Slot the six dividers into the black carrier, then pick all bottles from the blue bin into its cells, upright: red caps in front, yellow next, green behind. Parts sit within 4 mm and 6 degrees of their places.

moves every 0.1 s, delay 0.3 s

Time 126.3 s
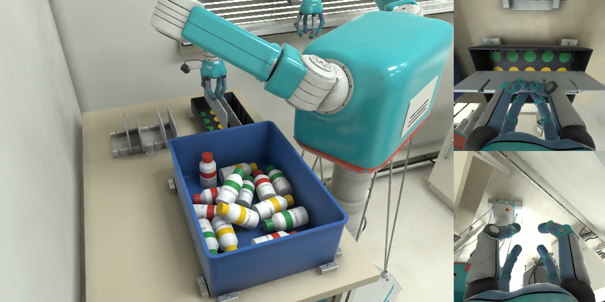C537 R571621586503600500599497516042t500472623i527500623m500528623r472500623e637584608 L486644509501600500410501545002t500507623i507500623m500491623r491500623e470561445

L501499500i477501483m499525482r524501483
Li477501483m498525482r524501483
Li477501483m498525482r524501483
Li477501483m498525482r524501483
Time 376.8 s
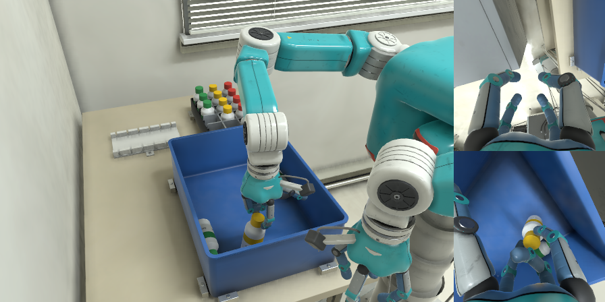C537 R512646381500600500407500462072t500397601i518500627m500483579r482500627e514585453 L547626328501600500428501570043t500528623i528500623m500472623r472500623e611558299

R501491501
R501483501
R501474501
R500464501500502500500e504478501
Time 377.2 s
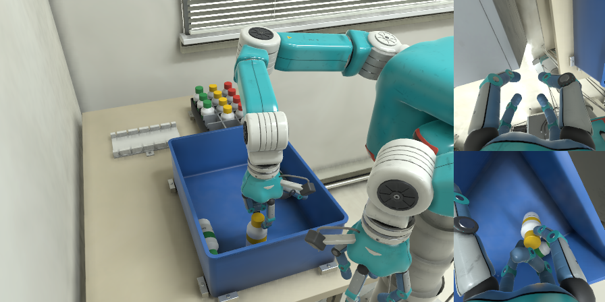C537 R512646381500600500407500462072t500397601i518500627m500483579r482500627e514585453 L547626328501600500428501570043t500528623i528500623m500472623r472500623e611558299

R500456502500504500500e505475502
R500452507500507500500
R500453513500509500500
R498460525500510501500
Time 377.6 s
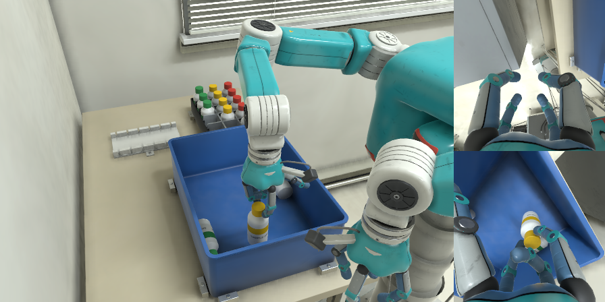C537 R512636381500600500407500463072t500397601i518500627m500483579r482500627e515579453 L547626328501600500428501570043t500528623i528500623m500472623r472500623e611558299

R497468536500512500500
R495479547500513500500
R494489554500512500500
R493496557501512500500
